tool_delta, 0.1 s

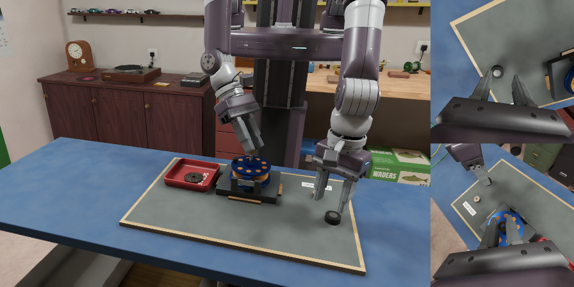R 93 312 664, 40 77 -50, -78 0 -62, 20. L 249 380 542, -4 100 -1, -68 -2 73, 45. Base. Camera 441, 0 42 91, 100 -1 0

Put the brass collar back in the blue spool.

R500501500500500500496 L496488512503496497500 B500500500
